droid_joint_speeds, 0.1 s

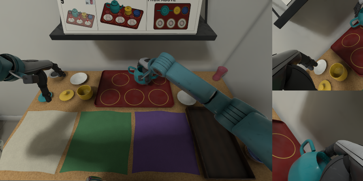R joints 58 17 -56 87 21 -63 37, 620 -36 78, 19 7 -98, 92 33 20, 96, tips 15 -11 123, 21 105 125, 4 101 126. L joints 33 37 -1 137 41 -115 30, 433 294 200, 0 0 -100, -100 0 0, 96, tips 15 12 123, 21 -106 124, 4 -106 125. Torso joints 282. Base. Head 0 52. Camera 153 0 530, 61 0 -79, 0 -100 0

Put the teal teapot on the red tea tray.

[0.23, -0.35, -0.12, -0.57, 0.39, 0.33, -0.54, 0.12, 0.000, 0.000, 0.000, 0.000, 0.000, 0.000, 0.000, 0.000, 0.000, -0.01, 0.00, 0.01, 0.00, 0.00, 0.01, -0.01, 0.00, 0.000, 0.000, 0.000, 0.000, 0.000, 0.000, 0.000, 0.000, 0.000, 0.000, 0.000, 0.000, 0.00, 0.00, 0.00]
